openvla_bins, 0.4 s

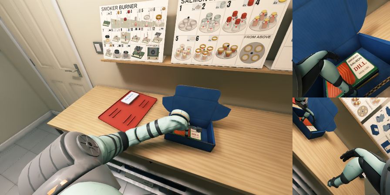R 478 234 228, 7 74 67, 25 -66 71, 70, tips 13 -2 104, 18 80 106, 4 80 105. L 233 179 601, 30 81 51, -35 59 -73, 81, tips 13 14 101, 18 -93 102, 3 -93 104. Base. Head 43 34. Camera 571, -6 -79 -61

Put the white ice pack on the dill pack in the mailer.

128 128 128 128 128 128 220 128 128 128 128 128 128 128 128 128 80 84 102 128 128 128 255 128 133 126 128 124 125 128 123 125 128 128 128 128 128
